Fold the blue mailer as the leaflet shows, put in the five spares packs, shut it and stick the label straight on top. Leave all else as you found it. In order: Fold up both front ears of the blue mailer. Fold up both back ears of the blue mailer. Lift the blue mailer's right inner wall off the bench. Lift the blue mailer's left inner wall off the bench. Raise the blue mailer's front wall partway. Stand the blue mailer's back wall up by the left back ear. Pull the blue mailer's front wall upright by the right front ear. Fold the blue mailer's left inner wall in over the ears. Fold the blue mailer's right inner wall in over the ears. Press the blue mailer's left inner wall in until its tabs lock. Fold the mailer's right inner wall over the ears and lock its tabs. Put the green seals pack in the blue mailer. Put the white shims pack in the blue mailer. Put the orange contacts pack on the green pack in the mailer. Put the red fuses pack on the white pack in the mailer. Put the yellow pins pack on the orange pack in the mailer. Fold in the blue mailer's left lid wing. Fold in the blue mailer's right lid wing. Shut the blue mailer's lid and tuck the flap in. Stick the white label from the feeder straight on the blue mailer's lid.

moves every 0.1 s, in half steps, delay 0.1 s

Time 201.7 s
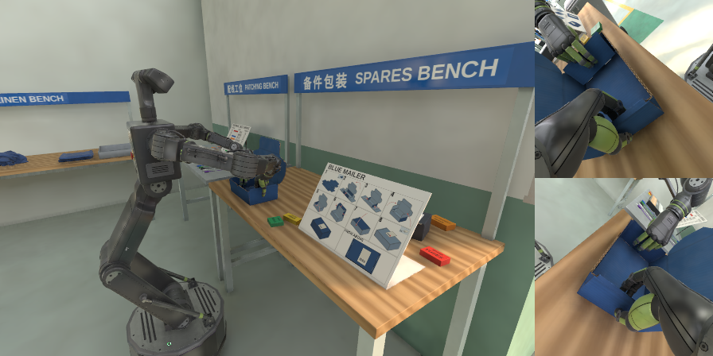C518 R488627565502600506450495587024t514533624i523573625m506572624r490544555l478542551e477562476 L457629616498599512456489589003t510469624i524450622m505451620r489454560l478457550e385555661

R501504492505502510500t500496500i500504500m500504500r499500500
R503498492505502508500t501484500i500510500m500511500r500498502l500499501 Li496511495
R503496492503502506500t501475500i500516500m500518501r500498505l500499504
R501496494t501481501i500516500m501518501r500497509l500499503
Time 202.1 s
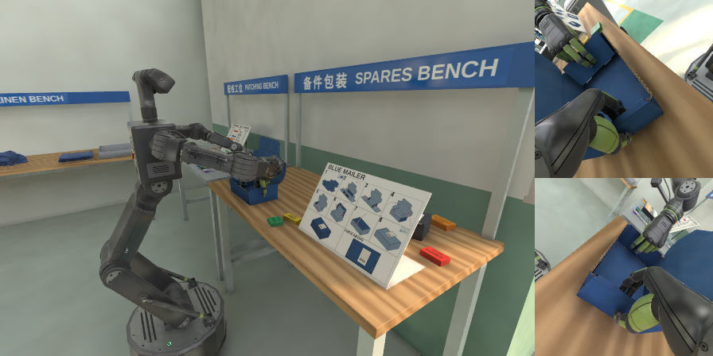C518 R488626565497599511451489586043t514523624i523581625m506580624r490543556l478541552e476563474 L457629616498599512456489589003t511469624i523450622m505451620r489454560l478457550e384554661

R498500498t500491500i500512499m501514500r500498507l501499505 Lt503469488i497512494
R496506502500500502500t500499500m501501500r500497508
R496514502i501502500m500495500r500499508l500500503
R498524500i501499501m500492501r500500508l500500502
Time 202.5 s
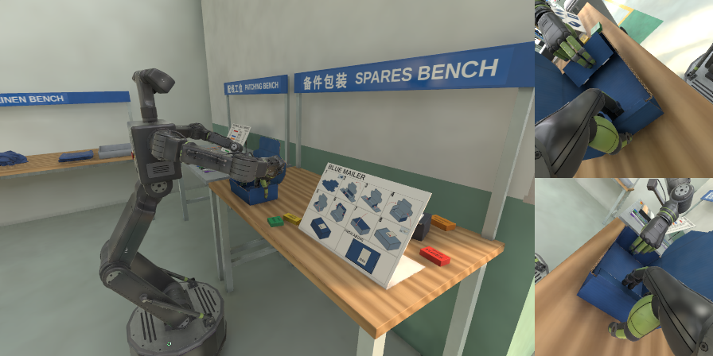C518 R488625565496599512451487586071t515509624i523596624m507595625r490539563l478540557e476563473 L457629616498599511456489589003t510469624i520450622m505451620r489454560l478457550e384555661

R498536498i500492501m500492500r500501508
R498544498i500489501m500494500r500501509
R498552498i500491500m500497500r500502509l501500501e503514516
Rm500501500r500502510 L496514506
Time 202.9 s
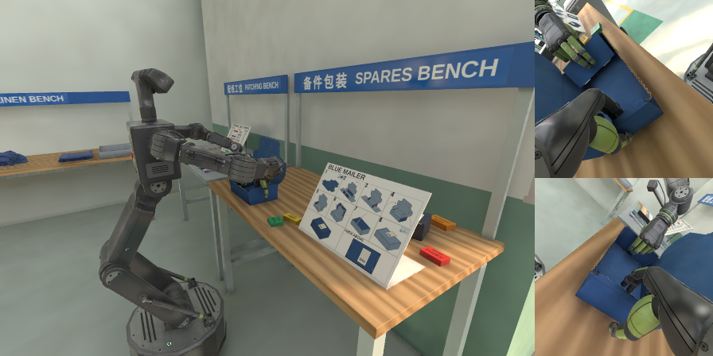C518 R488626565498599515451486586062t515509624i524587625m507586625r490539563l478540558e475564473 L457629616498599511456489589003t510469624i520450622m505451620r489454560l477457550e385555660

R501550494m500499500
Ri500499500l500499501
Rr500502512
hold
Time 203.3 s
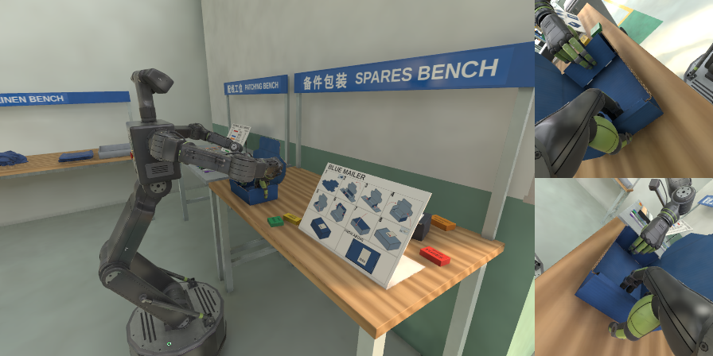C518 R488626565499599515451487586061t515509624i524585625m507586625r490540563l479539559e476564473 L457629616498599511456489589003t510469624i520450622m505451620r489454560l477457550e385555660

Rr499502512
Rr499501512 Lt503469488i500513493
Rr499501512
hold
